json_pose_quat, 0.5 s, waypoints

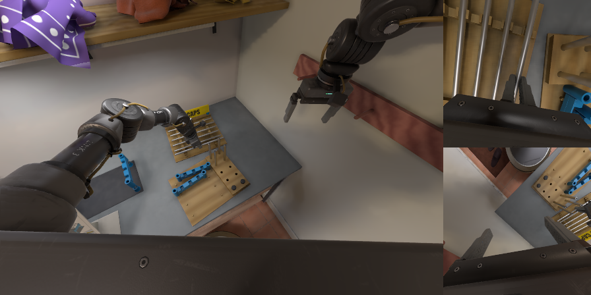R 496 -255 440, 0 0 -100, 0 100 0, 110. L 658 144 52, 11 -23 -97, -90 -43 0, 10. Base. Head 1 54. Camera 144 1 776, 57 1 -82, 2 -100 0
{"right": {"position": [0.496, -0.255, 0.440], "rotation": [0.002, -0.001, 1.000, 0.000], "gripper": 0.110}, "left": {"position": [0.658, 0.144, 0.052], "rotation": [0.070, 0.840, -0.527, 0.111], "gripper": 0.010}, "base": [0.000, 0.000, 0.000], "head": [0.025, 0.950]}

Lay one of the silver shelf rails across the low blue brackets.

{"right": {"position": [0.495, -0.255, 0.440]}, "left": {"position": [0.579, 0.321, 0.115], "rotation": [0.066, 0.853, -0.504, 0.114], "gripper": 0.000}}
